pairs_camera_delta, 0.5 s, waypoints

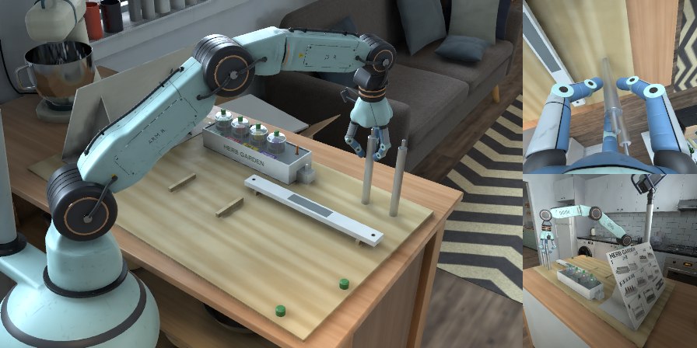R 261 -55 1426, 8 81 59, 99 -11 2, 24, tips 0 -20 146, 17 10 146, -17 10 147. Base. Camera 889, 0 -84 -54

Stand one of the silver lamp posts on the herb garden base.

position x=+0 y=+0 z=+0 rotation rx=+0.0 ry=+0.1 rz=-0.1 grip=-22 thumb thumb_x=+0 thumb_y=+7 thumb_z=-2 index index_x=-8 index_y=-5 index_z=-3 middle middle_x=+9 middle_y=-5 middle_z=-3 | base forward=+0 left=+0 turn_left=+0.0
